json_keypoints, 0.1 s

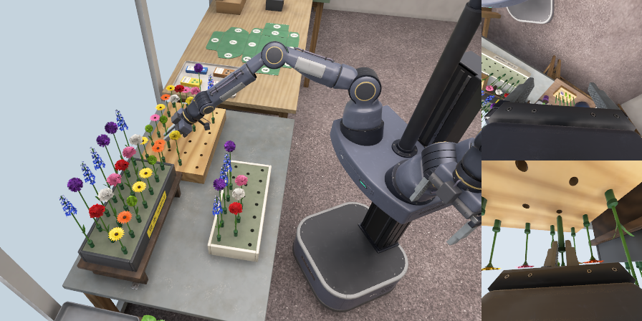R 754 -460 881, 73 -13 -67, 18 98 0, 13. L 301 369 1235, 19 0 -98, 0 100 0, 110. Base. Camera 865 609 1914, -25 -61 -75, -93 37 1
{"right": {"points": [666.3, -444.2, 961.6, 750.6, -476.8, 881.0, 756.7, -443.9, 881.0]}, "left": {"points": [278.4, 369.0, 1352.5, 300.8, 434.0, 1234.7, 300.9, 304.0, 1234.6]}, "base": [0.0, 0.0, 0.000]}

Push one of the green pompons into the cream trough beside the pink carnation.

{"right": {"points": [650.3, -436.6, 978.6, 736.1, -464.6, 897.8, 740.5, -431.7, 897.9]}, "left": {"points": [278.0, 369.2, 1352.6, 300.5, 434.3, 1234.7, 300.6, 304.3, 1234.7]}, "base": [0.1, 0.0, 0.000]}
